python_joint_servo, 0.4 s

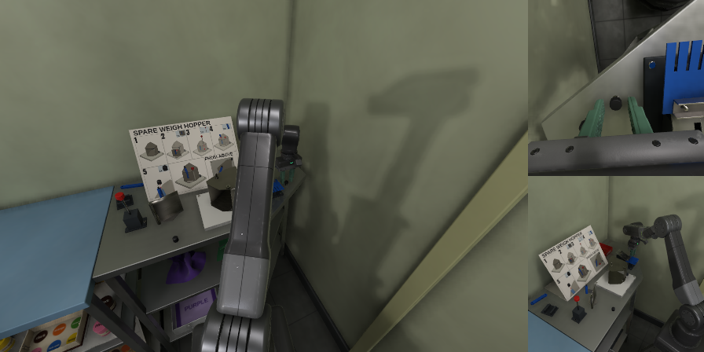R joints 20 52 58 0 69 -32, 630 -280 31, 0 1 -100, -20 98 0, 32. Torso joints 423. Base. Camera -82 -20 601, 79 -17 -59, -21 -98 0
arm.servo_j([0.356, 0.909, 1.015, 0.007, 1.213, -0.555])
arm.gripper.move(0.032)
torso.move(0.423)
base.move(0.000, 0.000, 0.000)

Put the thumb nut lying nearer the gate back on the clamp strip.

arm.servo_j([0.356, 0.915, 1.024, 0.007, 1.198, -0.556])
